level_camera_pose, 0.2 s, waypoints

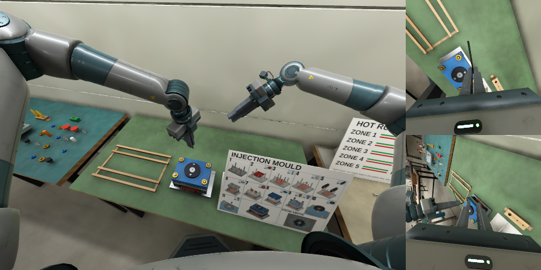R 130 394 461, -70 71 -7, 70 71 8, 19. L -55 469 373, 8 99 11, 59 -14 79, 4. Base. Camera 1550, 0 74 67, 100 0 0
R532598365430571493570571508019 L486617343508599511559486579004 B500500500

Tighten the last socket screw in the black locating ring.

R523598368430571487569571514019 L487615351530591527568460561000
